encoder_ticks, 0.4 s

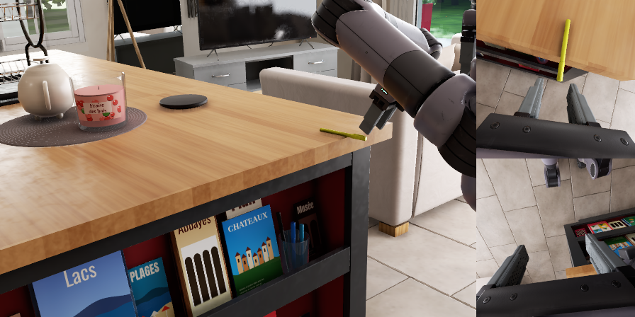R joints 120 43 -81 115 -56 106 -100, 314 -172 1035, 0 0 -100, 0 100 0, 94. L joints 121 3 -110 98 87 -74 -77, 464 -6 915, 52 7 -85, 15 -99 0, 40. Torso joints 253. Camera -361 941 1272, 78 -54 -33, -59 -81 -5
3418,2534,1132,3361,1415,3253,905,94,3424,2084,793,3163,3039,1204,1167,40,253

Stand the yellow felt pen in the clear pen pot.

3418,2534,1132,3362,1415,3253,906,94,3380,2063,764,3128,2998,1230,1175,36,253
